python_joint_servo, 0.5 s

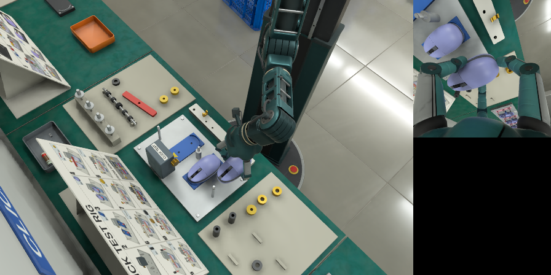R joints -25 -2 104 -39 -107 -89, 354 63 111, -2 4 -100, -23 97 4, 62, tips 0 -41 152, 33 19 152, -34 20 152. Torso joints 838. Base. Camera 819 212 1051, -44 -25 -86, -54 84 3
arm.servo_j([-0.437, -0.027, 1.808, -0.672, -1.865, -1.548])
arm.gripper.move(0.062)
arm.move_thumb(0.000, -0.041, 0.152)
arm.move_index(0.033, 0.019, 0.152)
arm.move_middle(-0.034, 0.020, 0.152)
torso.move(0.838)
base.move(0.000, 0.000, 0.000)

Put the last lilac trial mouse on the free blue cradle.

arm.servo_j([-0.031, -0.109, 1.876, -0.659, -1.629, -1.877])
arm.gripper.move(0.047)
arm.move_thumb(0.000, -0.026, 0.147)
arm.move_index(0.018, 0.010, 0.148)
arm.move_middle(-0.017, 0.004, 0.145)
